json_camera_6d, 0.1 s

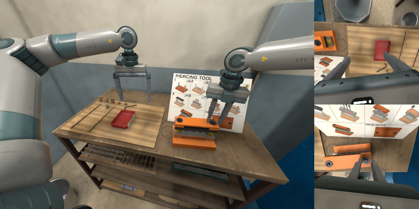R 258 72 474, -1 83 56, 94 20 -29, 36. L -111 -31 531, 0 83 56, -100 -2 2, 128. Base. Head 22 33. Camera 462, 0 -83 -55
{"right": {"position": [0.258, 0.072, 0.474], "rotation": [0.352, -0.518, 0.780, 0.936, 0.199, -0.290], "gripper": 0.036}, "left": {"position": [-0.111, -0.031, 0.531], "rotation": [-0.027, 0.555, -0.831, -1.000, -0.016, 0.022], "gripper": 0.128}, "base": [0.000, 0.000, 0.000], "head": [0.375, 0.583]}

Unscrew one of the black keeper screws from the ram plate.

{"right": {"position": [0.258, 0.072, 0.474], "rotation": [0.351, -0.519, 0.779, 0.936, 0.198, -0.290], "gripper": 0.018}, "left": {"position": [-0.111, -0.031, 0.531], "rotation": [-0.027, 0.555, -0.831, -1.000, -0.017, 0.022], "gripper": 0.128}, "base": [0.000, 0.000, 0.000], "head": [0.373, 0.584]}
